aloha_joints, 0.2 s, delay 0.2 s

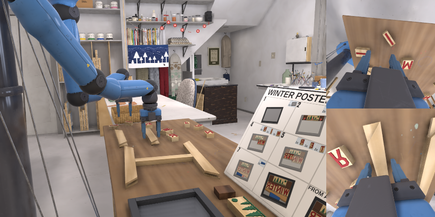R joints -50 33 55 0 -88 131, 427 203 23, 0 0 -100, -99 -17 0, 58. L joints 53 -2 114 0 -112 43, 280 480 77, 0 0 -100, 100 10 0, 56. Torso joints 716. Base. Camera 427 -964 339, 5 99 -16, 100 -6 -3
[0.924, -0.038, 1.991, 0.003, -1.955, 0.745, 0.59, -0.879, 0.576, 0.955, 0.001, -1.534, 2.283, 0.62, 0.716, 0.000, 0.000, 0.000]

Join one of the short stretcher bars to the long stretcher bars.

[0.924, -0.037, 1.989, 0.003, -1.955, 0.746, 0.59, -0.880, 0.579, 0.928, -0.002, -1.504, 2.284, 0.00, 0.716, 0.000, 0.000, 0.000]
